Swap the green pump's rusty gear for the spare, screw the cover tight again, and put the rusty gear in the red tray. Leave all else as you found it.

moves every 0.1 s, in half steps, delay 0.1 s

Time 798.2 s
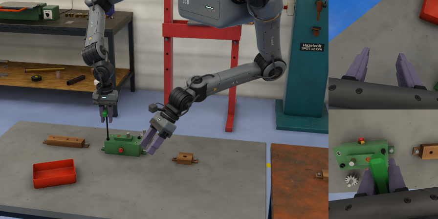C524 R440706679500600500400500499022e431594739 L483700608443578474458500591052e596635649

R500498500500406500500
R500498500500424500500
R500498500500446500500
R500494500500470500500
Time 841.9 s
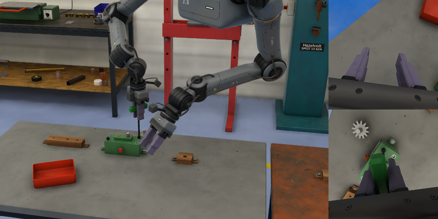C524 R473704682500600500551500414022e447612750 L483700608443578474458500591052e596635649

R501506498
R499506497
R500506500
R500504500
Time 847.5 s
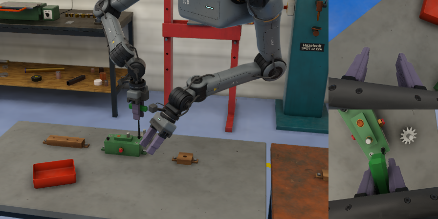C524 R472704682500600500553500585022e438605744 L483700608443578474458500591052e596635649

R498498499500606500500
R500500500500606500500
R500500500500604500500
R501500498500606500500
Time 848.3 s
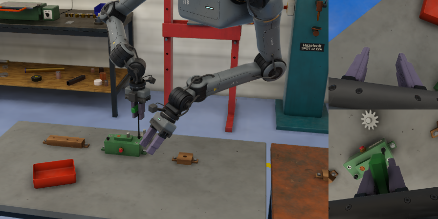C524 R472704682500600500581500442022e444610748 L483700608443578474458500591052e596635649

R500500500500582500500
R500500500500560500500e503504502
R500502500500532500500
R498506499
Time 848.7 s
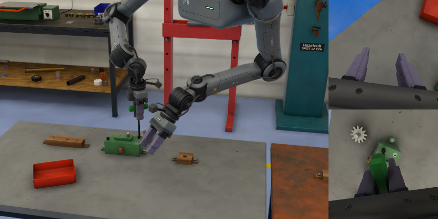C524 R473704682500600500538500407022e447612750 L483700608443578474458500591052e596635649

R500508500
R501506498500500500500
R500504500
hold
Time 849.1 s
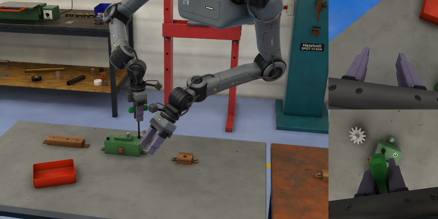C524 R472706682500600500537500407022e447613749 L483700608443578474458500591052e597635649

hold
R500498500
R500498500500496500500
R500498500500478500500
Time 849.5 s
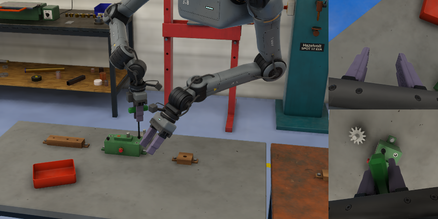C524 R473706682500600500537500407022e447613750 L483700608443578474458500591052e597635649

R500500500500454500500
R500500500500426500500
R500500500500404500500
R500500500500396500500
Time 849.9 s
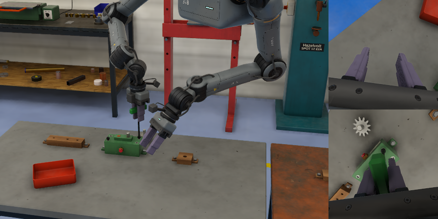C524 R472706682500600500573500432022e446612749 L483700608443578474458500591052e597635649

R500500500500394500500e480484486
R500500500500394500500
R500498500500394500500
R500498500500394500500
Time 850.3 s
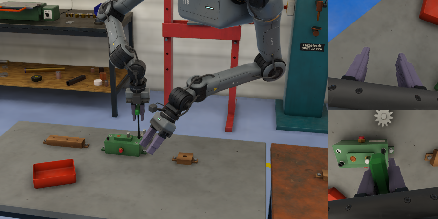C524 R472706682500600500600500506022e442609746 L483700608443578474458500591052e597635649

R500498500500394500500
R500498500500394500500e482484483
R500498500500394500500
R500498500500394500500
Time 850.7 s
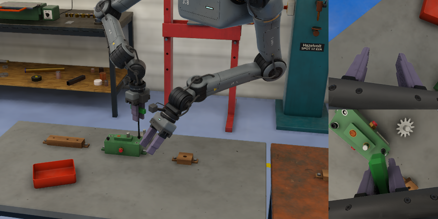C524 R472705682500600500564500577022e439606744 L483700608443578474458500591052e597635649

R500500500500394500500
R500500500500394500500e483484481
R500500500500394500500
R500498500500394500500
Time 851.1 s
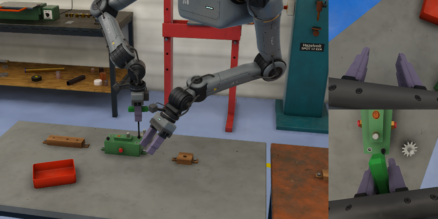C524 R472705682500600500487500599022e436603740 L483700608443578474458500591052e597635649

R500498500500394500500
R500498500500394500500
R500498500500394500500e484482476
R500498500500394500500
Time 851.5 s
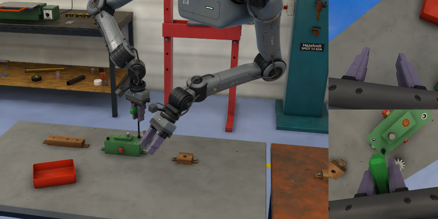C524 R472705682500600500419500559022e433600737 L483700608443578474458500591052e596635649

R500498500500394500500
R500498500500394500500
R500498500500394500500
R500498500500394500500e485478470
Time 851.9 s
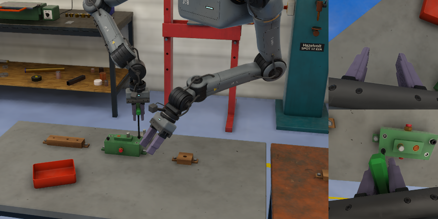C524 R472705682500600500402500481022e430596732 L483700608443578474458500591052e597635649

R500498500500398500500
R500498500500418500500e498496492
R500498500500442500500
R500494500500468500500
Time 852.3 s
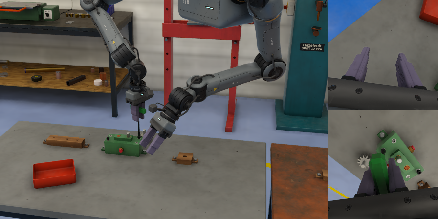C524 R472705682500600500436500423022e428593727 L483700608443578474458500591052e596635649

R500490500500492500500
R500490500500522500500
R499494502500548500500
R500498500500574500500
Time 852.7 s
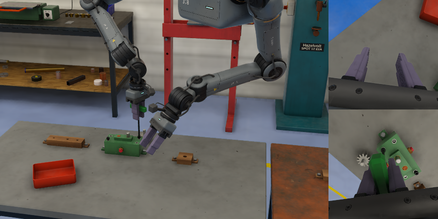C524 R473704682500600500434500425022e427592728 L483700608443578474458500591052e597635649

R500498500500594500500
R500500500500604500500
R499500502500606500500
R499500502502606501500
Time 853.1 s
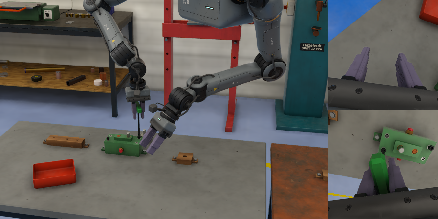C524 R473704682500600500401500488022e430596733 L483700608443578474458500591052e597635649

R500500500502606501500
R501500498500606500500
R500498500500606500500
R499498502500606500500e510510515
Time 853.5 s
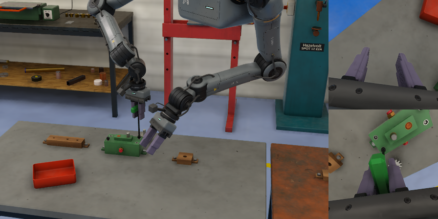C524 R473704682500600500423500564022e433600737 L483700608443578474458500591052e596635649

R500500500500606500500
R500500500500606500500
R500500500500606500500
R500500500500604500500
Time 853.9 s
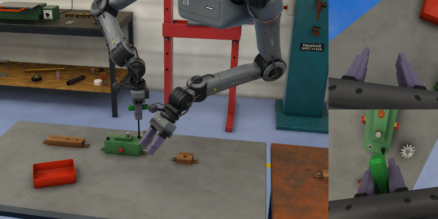C524 R472704682501600500494500600022e436603741 L483700608443578474458500591052e597635649

R500500500500604500500
R500498500500606500500e511508509
R500498500500606500500
R500500500500606500500
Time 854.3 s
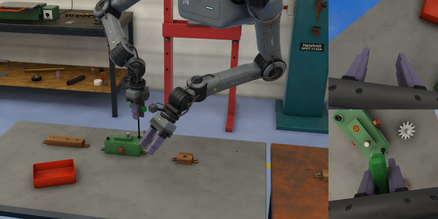C524 R472703682500600500568500573022e439605744 L483700609443578474458500591052e597635649

R502500501500606500500
R500500500500606500500
R500500500501606498500e510510506
R500500500501606498500
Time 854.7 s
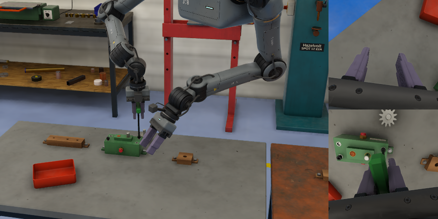C524 R472704682500600500600500500022e442608747 L483700608443578474458500591052e596635649

R500498500500604500500
R502498501500604500500
R500500500500602500500
R499500497500584500500e508508502
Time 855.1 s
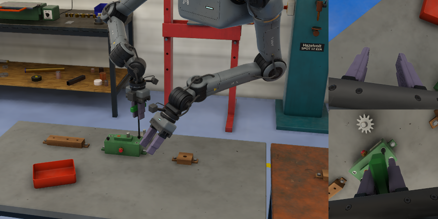C524 R473703682500600500569500428022e445611749 L483700608443578474458500591052e597635649

R501500498500560500500
R500502500500532500500
R500506500
R498508499
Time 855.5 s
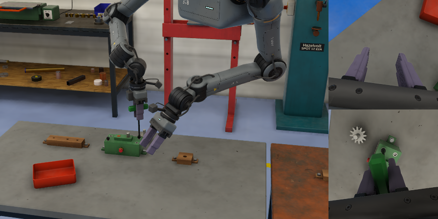C524 R473704682500600500537500407022e447612750 L483700608443578474458500591052e597635649

R500506500
hold
R500500500
hold
R500500500
R500500500500496500500
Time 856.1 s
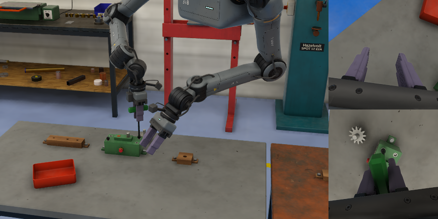C524 R473705682500600500538500407022e447613750 L483700608443578474458500591052e597635649

R500500500500478500500
R500500500500456500500
R500498500500430500500
R500498500500408500500
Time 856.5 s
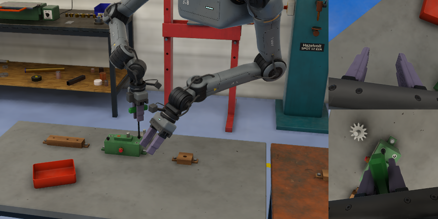C524 R472705682500600500553500415022e447612750 L483700608443578474458500591052e597635649

R500498500500400500500e482486487
R500498500500398500500
R500498500500398500500
R500498500500400500500
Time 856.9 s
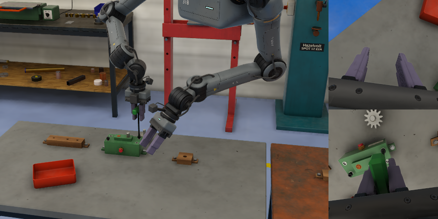C524 R472705682500600500596500474022e443610747 L483700608443578474458500591052e597635649

R500498500500400500500e483486485
R500500500500398500500
R500500500500398500500
R500500500500398500500
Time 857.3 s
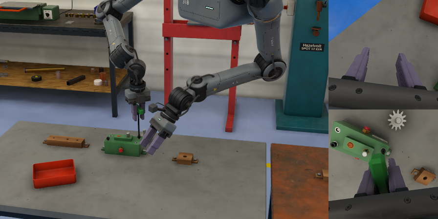C524 R472705682500600500587500549022e440607745 L483700608443578474458500591052e597635649

R500498500500398500500e484484484
R500498500500398500500
R500500500500398500500
R500500500500398500500
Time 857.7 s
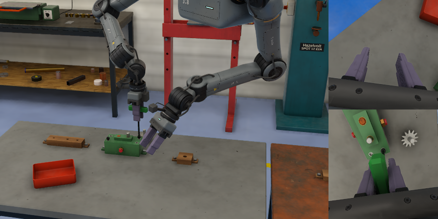C524 R472705682500600500527500596022e437604742 L483700608443578474458500591052e596635649

R500498500500398500500
R500498500500400500500e483484481
R500498500500400500500
R500498500500398500500
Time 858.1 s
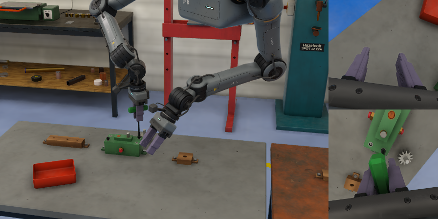C524 R472705682500600500451500587022e434601738 L483700608443578474458500591052e596635649

R500498500500398500500
R500498500500398500500
R500498500500398500500e484480476
R500498500500398500500
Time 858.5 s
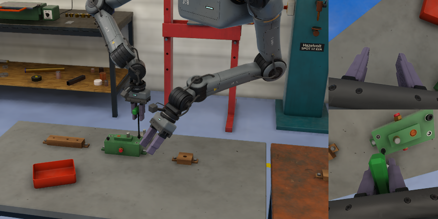C524 R472705682500600500404500527022e431598734 L483700608443578474458500591052e597635649

R500498500500398500500
R500500500500398500500
R500498500500398500500
R500498500500402500500e488480470
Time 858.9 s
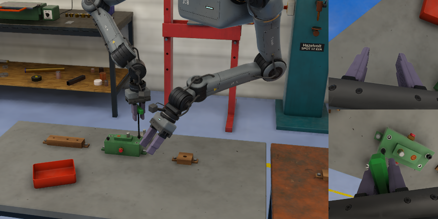C524 R472705682500600500413500451022e428594729 L483700609443578474458500591052e597635649

R500500500500420500500
R500500500500444500500
R500498500500470500500
hold
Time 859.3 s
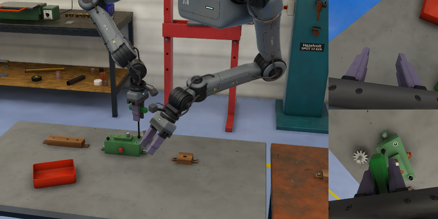C524 R472705682500600500457500410022e426591724 L483700608443578474458500591052e596635649

R500500500
hold
R500498500
R500484500
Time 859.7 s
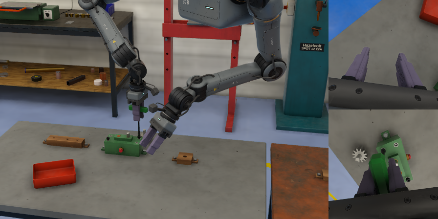C524 R472705682500600500460500408022e426591724 L483700608443578474458500591052e597635649

R500468500
R500452500
R500442500
R499448502
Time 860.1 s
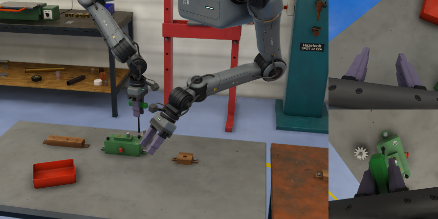C524 R473699682500600500460500408022e425587725 L483700608443578474458500591052e597635649

R500462500
R500480500
hold
hold
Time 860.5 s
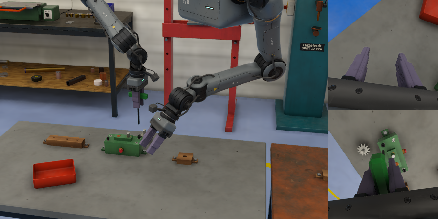C524 R473690682500600500460500408022e424583726 L483700608443578474458500591052e597635649

hold
Le502502492
Le507508476
Le508508475
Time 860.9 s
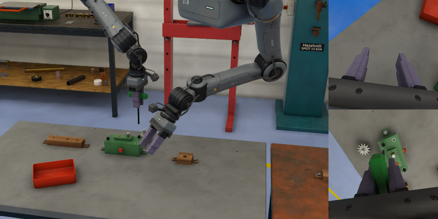C524 R473690682500600500460500408022e424583726 L483700608443578474458500591052e597635649

hold
hold
hold
B499499495
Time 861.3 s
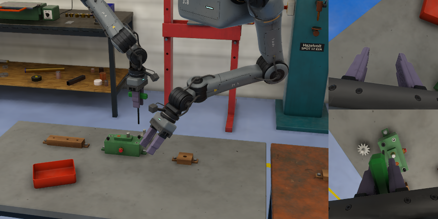C524 R473690682500600500460500408022e424583726 L483700608443578474458500591052e598636645

B498497484
B497494471
B496492459
B494490449
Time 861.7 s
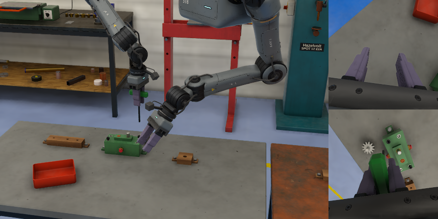C524 R473690689500600500455500411022e426583733 L479700615441578478464500593052e596636645

B492489440
B492487433
B491486428
B491486426
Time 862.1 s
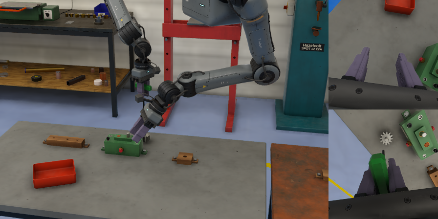C524 R478690709500600500438500421022e439583760 L469700635438578489482500598052e591636642

B491487427
B492487430
B492488434
B493489441
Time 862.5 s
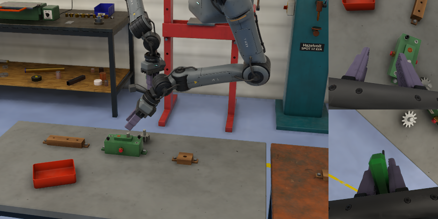C524 R488690731500600500422500437022e462583790 L463700661437578503505500600052e583636641

B494490451
B495492462
B497495473
B499498486
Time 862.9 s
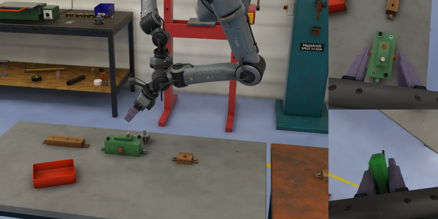C524 R497690744500600500414500449022e482583807 L462700679438578512519500598052e578636641

hold
hold
hold
hold
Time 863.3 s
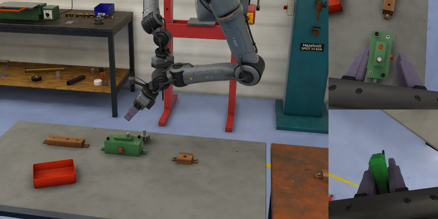C524 R498690745500600500413500450022e485583809 L462700680438578513520500598052e577636641

R500500500 L496508500e498500511
L490516501e494500518
L485528502
L480536502500498500500
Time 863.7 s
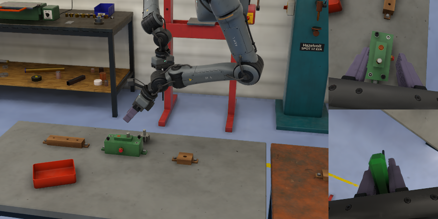C524 R498690745500600500413500450022e485583809 L461703680438578513520500598052e576636643

L483532501
L489520503
L497510501
L498502499
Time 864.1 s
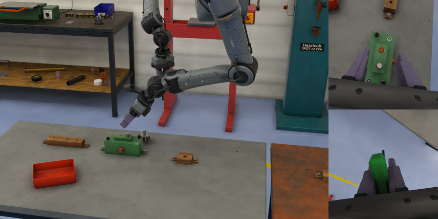C524 R498690745500600500413500450022e485583809 L458709680438578513519500598052e572638645

hold
hold
L496514500
L490528501
L486542503
